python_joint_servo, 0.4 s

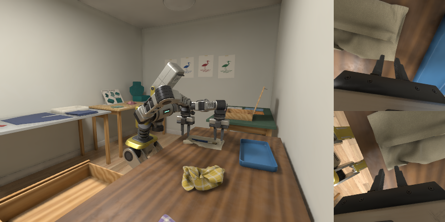R joints 124 28 -105 128 -64 74 3, 286 -67 862, 0 0 -100, 100 -2 0, 29. L joints 95 -4 -82 57 90 -99 -30, 500 -57 862, 1 0 -100, 100 -1 1, 28. Torso joints 239. Base. Camera 669 -1086 1203, -45 88 -17, 89 46 0
right.servo_j([2.171, 0.495, -1.840, 2.233, -1.124, 1.291, 0.050])
right.gripper.move(0.029)
left.servo_j([1.666, -0.068, -1.430, 0.990, 1.572, -1.731, -0.519])
left.gripper.move(0.028)
torso.move(0.239)
base.move(0.000, 0.000, 0.000)

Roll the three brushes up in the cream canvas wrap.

right.servo_j([2.184, 0.525, -1.860, 2.243, -1.124, 1.292, 0.024])
left.servo_j([1.667, -0.092, -1.430, 0.968, 1.570, -1.729, -0.518])
